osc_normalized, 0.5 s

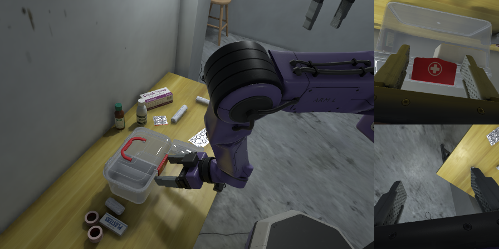R 417 75 440, 0 0 -100, 0 100 0, 94. L 292 564 83, 58 64 -50, -74 67 0, 75. Camera -134 727 696, 66 -32 -68, -35 -93 11

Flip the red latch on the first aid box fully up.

[0.000, 0.000, 0.000, 0.000, 0.000, 0.000, -1.00, -0.008, -0.005, 0.006, -0.044, 0.032, -0.001, -0.09]
